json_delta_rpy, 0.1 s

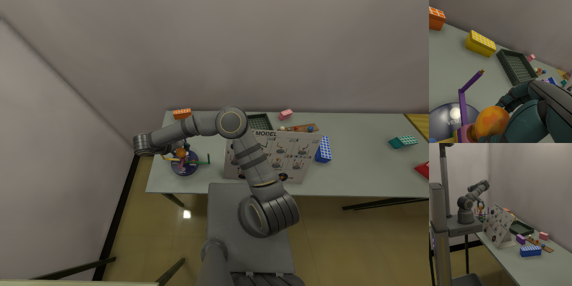R 326 332 138, 1 0 -100, 59 -80 1, 39, tips 14 13 104, 18 64 105, 3 65 105. Base. Camera 7 161 752, 52 1 -86, 2 -100 0

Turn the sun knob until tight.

{"arm": {"position": {"x": -0.3, "y": -0.1, "z": 0.5}, "rotation": {"roll": 0.2, "pitch": 0.0, "yaw": -12.0}, "grip": 0.30}}
